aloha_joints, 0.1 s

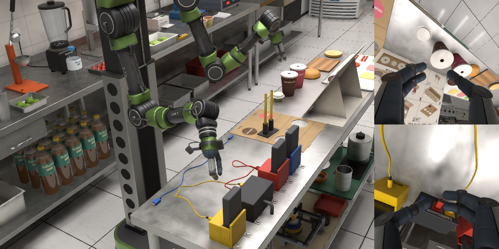R joints 7 6 108 -34 -76 -125, 569 -348 96, 23 -7 -97, -46 87 -17, 20, tips 0 -19 129, 12 19 131, -12 18 131. L joints 35 11 125 -45 -107 -114, 402 546 222, 22 22 -95, -52 85 8, 40, tips 0 29 145, 12 -28 146, -12 -28 147. Torso joints 705. Base. Camera 1245 -1390 965, -53 71 -47, 82 57 -7
[0.612, 0.198, 2.187, -0.793, -1.873, -1.987, 0.31, 0.000, 0.029, 0.145, 0.012, -0.028, 0.146, -0.012, -0.028, 0.147, 0.127, 0.104, 1.883, -0.600, -1.320, -2.186, 0.16, 0.000, -0.019, 0.129, 0.012, 0.019, 0.131, -0.012, 0.018, 0.131, 0.705, 0.000, 0.000, 0.000]

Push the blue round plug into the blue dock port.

[0.612, 0.199, 2.186, -0.793, -1.873, -1.986, 0.32, 0.000, 0.029, 0.145, 0.012, -0.027, 0.146, -0.012, -0.028, 0.147, -0.004, -0.029, 2.030, -0.573, -1.264, -2.221, 0.16, 0.000, -0.019, 0.129, 0.012, 0.019, 0.131, -0.012, 0.019, 0.131, 0.705, 0.000, 0.000, 0.000]
